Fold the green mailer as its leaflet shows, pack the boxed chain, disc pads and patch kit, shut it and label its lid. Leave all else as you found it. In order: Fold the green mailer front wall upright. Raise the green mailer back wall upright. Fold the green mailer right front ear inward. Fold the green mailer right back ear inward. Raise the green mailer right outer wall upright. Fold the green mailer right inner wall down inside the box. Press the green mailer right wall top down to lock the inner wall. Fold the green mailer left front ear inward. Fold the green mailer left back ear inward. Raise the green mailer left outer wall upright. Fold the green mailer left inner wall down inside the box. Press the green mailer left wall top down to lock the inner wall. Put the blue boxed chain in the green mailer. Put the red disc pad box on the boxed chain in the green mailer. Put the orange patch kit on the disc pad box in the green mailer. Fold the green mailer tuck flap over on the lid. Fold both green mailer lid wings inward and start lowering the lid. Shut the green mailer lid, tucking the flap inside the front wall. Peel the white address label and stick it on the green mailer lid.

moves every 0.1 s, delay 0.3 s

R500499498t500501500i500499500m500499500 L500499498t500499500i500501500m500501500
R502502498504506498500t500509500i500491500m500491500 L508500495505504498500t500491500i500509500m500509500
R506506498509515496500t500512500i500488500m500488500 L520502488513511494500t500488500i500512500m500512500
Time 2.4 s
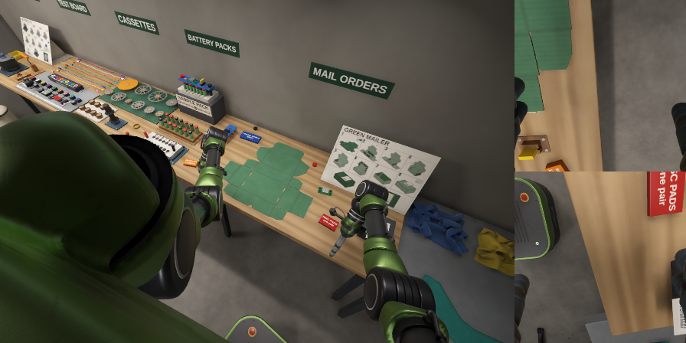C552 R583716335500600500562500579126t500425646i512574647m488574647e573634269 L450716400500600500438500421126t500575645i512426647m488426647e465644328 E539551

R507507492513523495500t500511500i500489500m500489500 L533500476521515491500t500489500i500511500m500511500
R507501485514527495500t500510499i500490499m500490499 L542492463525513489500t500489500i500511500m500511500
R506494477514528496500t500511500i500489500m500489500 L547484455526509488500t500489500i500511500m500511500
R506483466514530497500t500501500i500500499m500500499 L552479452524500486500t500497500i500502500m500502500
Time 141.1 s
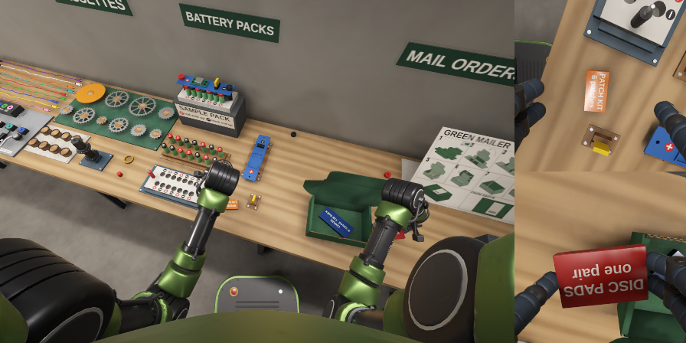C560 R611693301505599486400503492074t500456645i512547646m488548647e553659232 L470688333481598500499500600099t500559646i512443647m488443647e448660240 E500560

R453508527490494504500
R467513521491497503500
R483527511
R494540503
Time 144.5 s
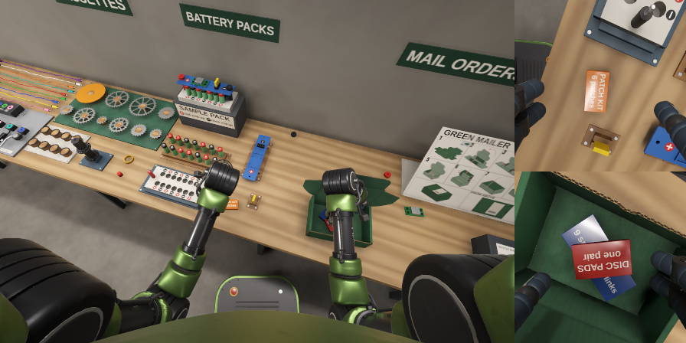C560 R579695314506598483405500468089t500446645i512553647m488553647e559660234 L470688333481598500499500600099t500559646i512443647m488443647e448660240 E500560

hold
R501500498501500499500 L500502499
R511499494505499497500 L499514498
R524498488510497496500 L498526497
R542493480514498495500 L498523497
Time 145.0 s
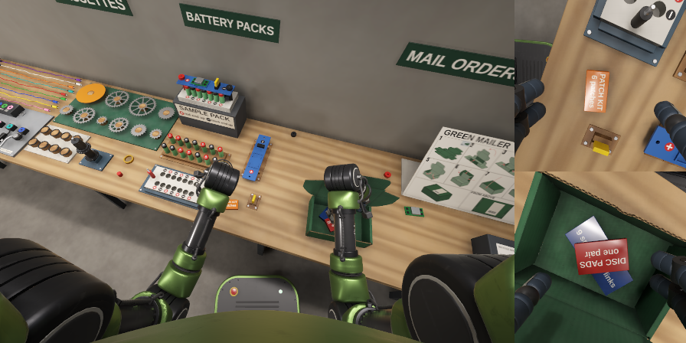C560 R579692314506598482405500468089t500446645i512553647m488553647e559660235 L470688333481598500499500600099t500559646i512443647m488443647e448660240 E500560

R557488476514500497500 L499512497
R568487480507504502500
R573489486498506506500
R576490492491504505500
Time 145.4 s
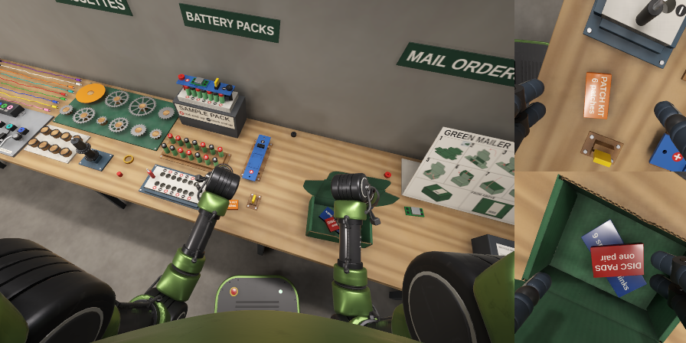C560 R586691311510599492406507466089t500446645i512553647m488553647e557659226 L469695332481598500499500600099t500559646i512443647m488443647e447660238 E500560

R574491495487500502500
R562492496488498499500
R547492496492497498500
R527494496496498499500
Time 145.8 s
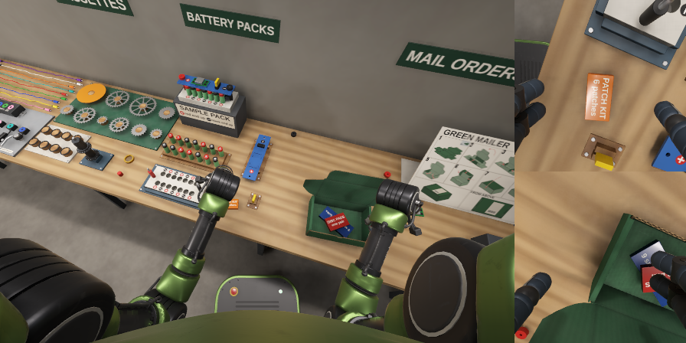C560 R611687306505600494404503471089t500446645i512553647m488553647e553659233 L469696333481598500499500600099t500559646i512443647m488443647e447660238 E500560

R511496497498499499500
hold
hold
hold
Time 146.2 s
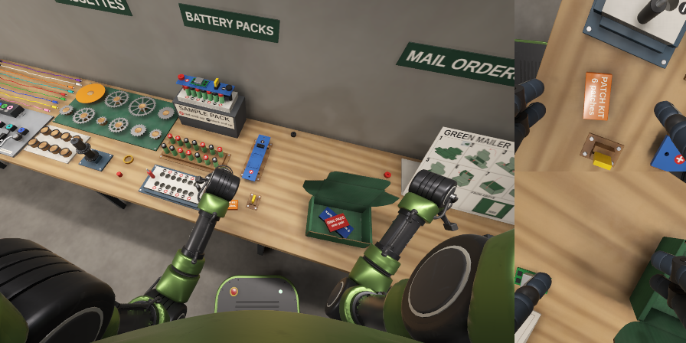C560 R629685304505598483405500468089t500446645i512553647m488553647e560660244 L469696332481598500499500600099t500559646i512443647m488443647e446660237 E500560

hold
hold
L499499500
hold
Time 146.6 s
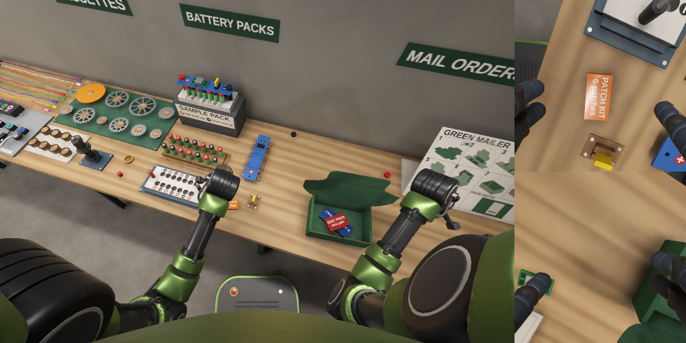C560 R630685305506598482405500468089t500446645i512553647m488553647e561660245 L469696332481598500499500600099t500559646i512443647m488443647e446660237 E500560

hold
L499500500
hold
hold
hold
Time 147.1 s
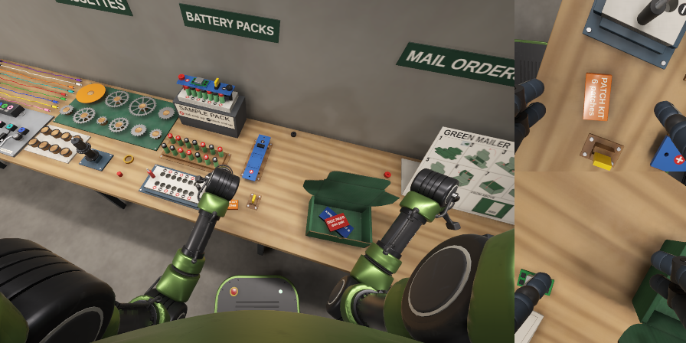C560 R630685305506598482405500468089t500446645i512553647m488553647e560660245 L469696333481598500499500600099t500559646i512443647m488443647e447660238 E500560

L504513498t500496500i500505500m500504500
L509527497
L514540496500499501500t500495500i500505500m500504500
L515544496t500495500i500505500m500504500
L510538497t500495500i500505500m500504500
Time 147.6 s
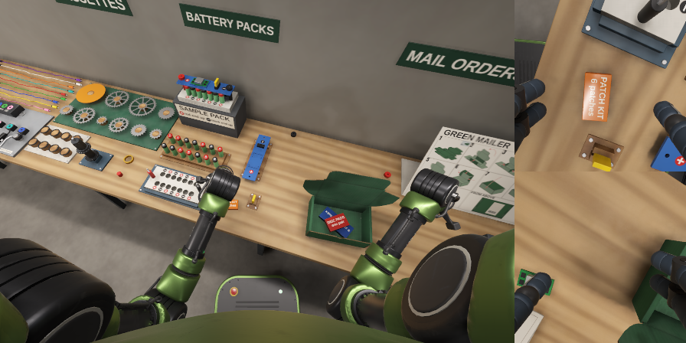C560 R630685305506598482405500468089t500446645i512553647m488553647e560660245 L470699333481598500499500600095t500557646i512445647m488444647e446660238 E500560

L505528498t500495500i500505500m500504500
L500522499t500495500i500505500m500504500
L499520499t500495500i500505500m500504500
L499514499t500495500i500505500m500504500
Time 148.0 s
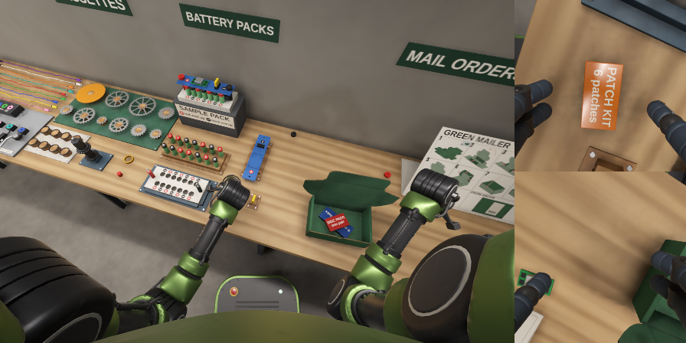C560 R630685305506598482405500468089t500446645i512553647m488553647e560660245 L474713332480598500498500600084t500551646i512451647m488449647e446660238 E500560

Lt500495500i500505500m500505500
Lt500495500i500505500m500505500
Lt500495500i500505500m500505500
Lt500495500i500505500m500506500
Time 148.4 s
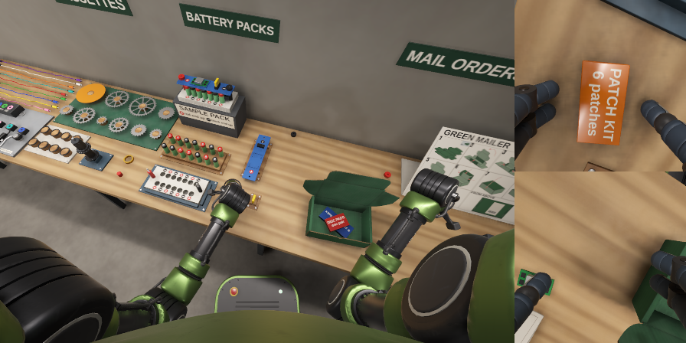C560 R630685305506598482405500468089t500446645i512553647m488553647e561660245 L474719332480598500498500600074t500545646i512456647m488452646e446660238 E500560

Lt500495500i500505500
Lt500495500i500505500
Lt500495500i500505500
Lt500495500i500505500m500501501
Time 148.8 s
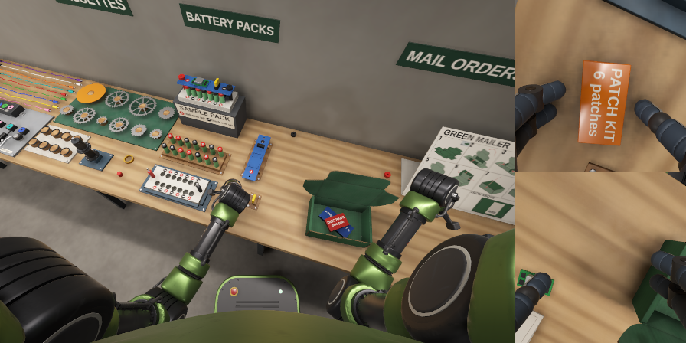C560 R630685305506598482405500468089t500446645i512553647m488553647e560660246 L474719332480598499499501600065t500539646i512462647m488453646e446660238 E500560

Lt500495500i500505500
Lt500495500i500505500
Lt500495500i500505500
Lt500495500i500505500m500501500
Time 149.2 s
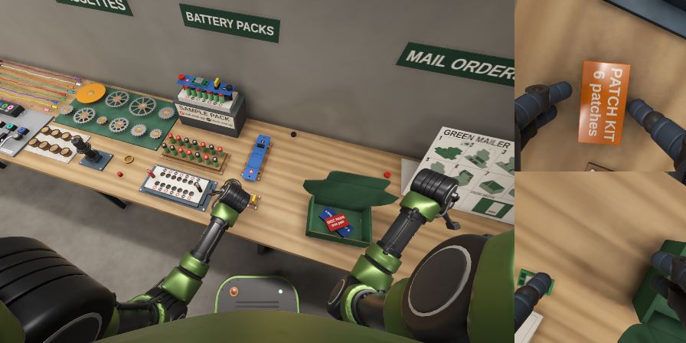C560 R630685305506598482405500468089t500446645i512553647m488553647e561660246 L474719332480598499499501600056t500533646i512467647m488453646e446660238 E500560

Lt500495500i500505500
Lt500494500i500505500
Lt500497499i500502499m500504500
Lt500494498i500505499m500508501
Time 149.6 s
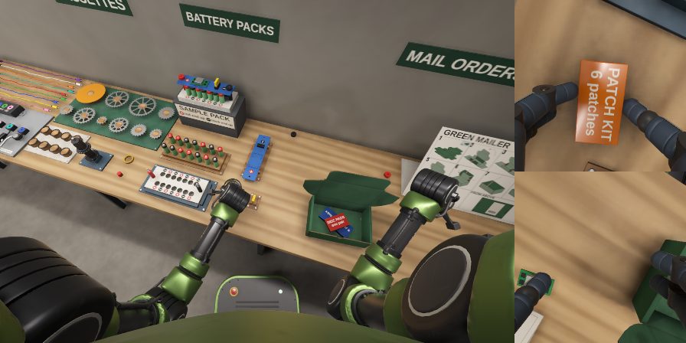C560 R630685305506598482405500468089t500446645i512553647m488553647e561660246 L474719332480598499499501600048t500528646i512473647m488453646e446660238 E500560

Lt500490496i500509497m500511500
hold
Lt500491497i500512497m500511500
Lt500492498i500514497m500507500
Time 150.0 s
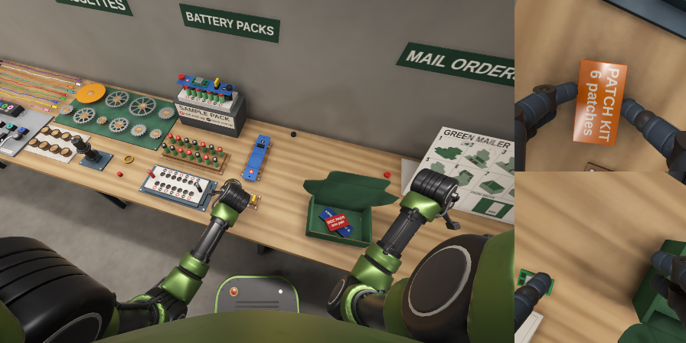C560 R630685305506598482405500468089t500446645i512553647m488553647e560660246 L474719332480598499499501600045t500525645i512473647m488453646e446660238 E500560

hold
Lt500492498
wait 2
L498488500
L498474500
L499463499
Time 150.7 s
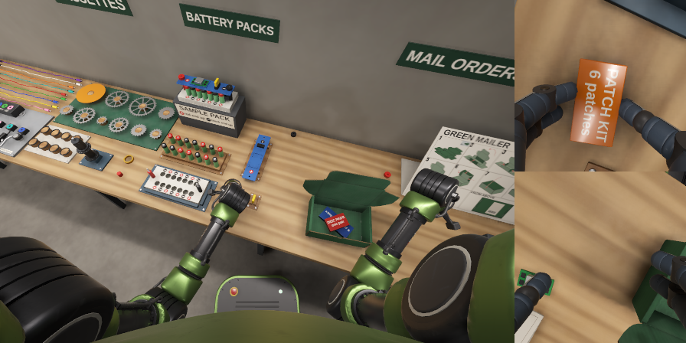C560 R630685305506598482405500468089t500446645i512553647m488553647e560660246 L474719332481598499499501600041t500524644i512472647m488459646e446660238 E500560

L502459497500499499500
L513458490500498496500
L528460484499496493500
L545470481499497491500
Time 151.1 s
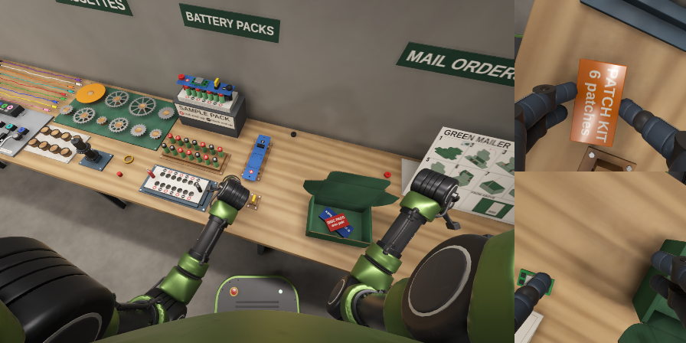C560 R630685305506598482405500468089t500446645i512553647m488553647e561660245 L474710332481598500498500600039t500524644i512472647m488463646e446660238 E500560

L558481483499498491500
L567492485499499492500
L571499485499498494500
L571500483499496497500
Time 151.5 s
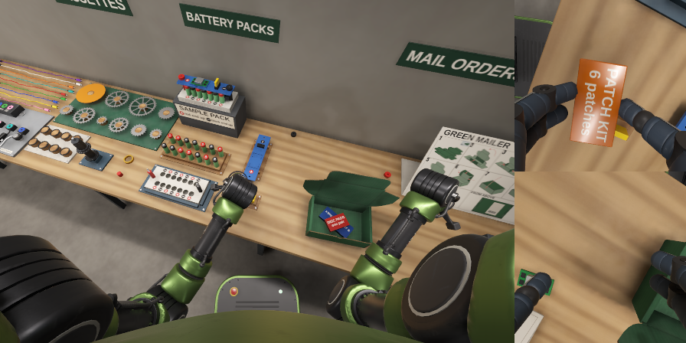C560 R630685305506598482405500468089t500446645i512553647m488553647e561660245 L486698327489599499495501600039t500523644i512472647m488463646e447660239 E500560

L571498481499495499500
L571495481499494501500
L571494482499494503500
L571494486500495504500t500493499m500501500
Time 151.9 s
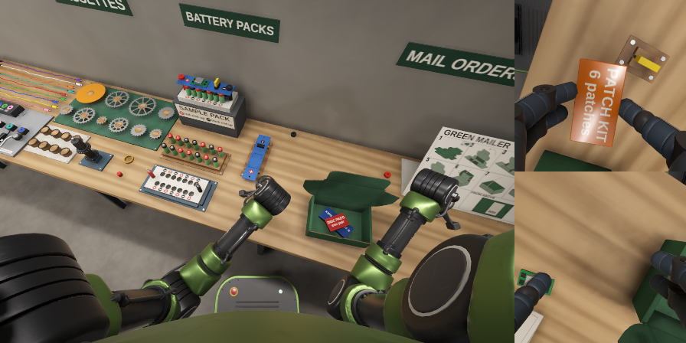C560 R630685305506598482405500468089t500446645i512553647m488553647e560660245 L511697322495600498492502600039t500523644i512472647m488463646e453660246 E500560

L572495489501496504500
L572497493501499504500
L573498494501502504500t500490498i500515496m500503500
L568498495500504504500
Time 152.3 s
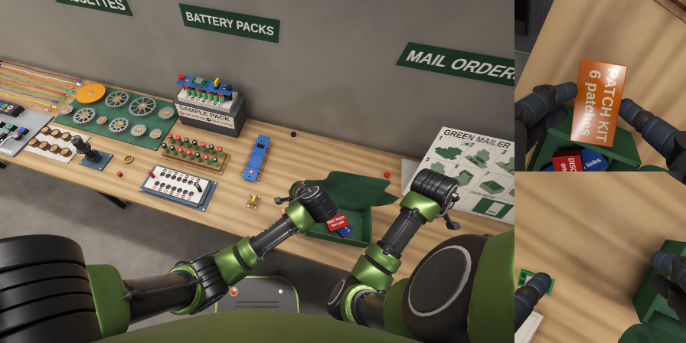C560 R630685305506598482405500468089t500446645i512553647m488553647e560660245 L537695317491600497485502599039t500524645i512473647m488464646e470657256 E500560

L547497495500504503500
L522498497
hold
Lt500494499i500513497m500498500
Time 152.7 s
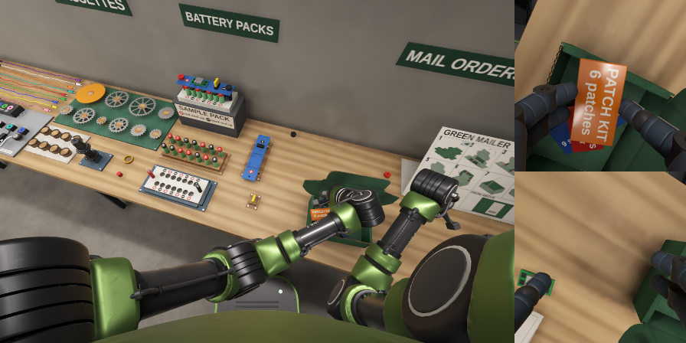C560 R630685305506598482405500468089t500446645i512553647m488553647e560660245 L562695315485599498487500599037t500524645i512473647m488466646e492646262 E500560

Lt500497500i500510498m500495501
hold
R503500498 Lt500495499m500497500
R513500494
